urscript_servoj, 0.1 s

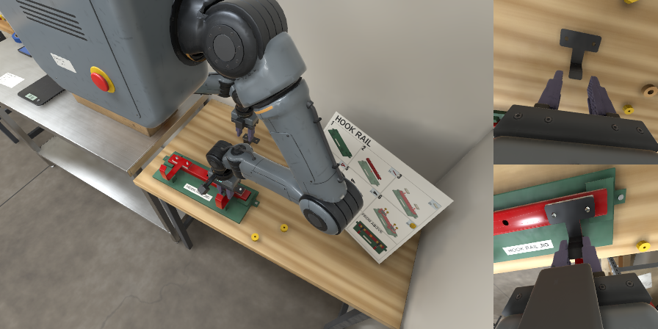R joints -11 43 -68 116 -14 -71 88, 87 -137 80, 0 0 -100, 0 -100 0, 24. L joints 16 -3 -46 67 -45 -76 -91, 354 -59 75, 0 0 -100, -1 -100 0, 42. Torso joints 714. Base. Camera -300 -445 917, 51 30 -81, 50 -87 -1
servoj([-0.1849, 0.7546, -1.1871, 2.0199, -0.2454, -1.2426, 1.5272]) # right
rq_move(191) # right
servoj([0.2790, -0.0560, -0.8080, 1.1686, -0.7829, -1.3340, -1.5837]) # left
rq_move(140) # left
set_torso([0.714])
set_base([0.000, 0.000, 0.0000])

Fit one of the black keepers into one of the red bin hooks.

servoj([-0.1836, 0.7540, -1.1892, 2.0169, -0.2435, -1.2405, 1.5263]) # right
rq_move(142) # right
servoj([0.3120, -0.0533, -0.8608, 1.0943, -0.7329, -1.2636, -1.5955]) # left
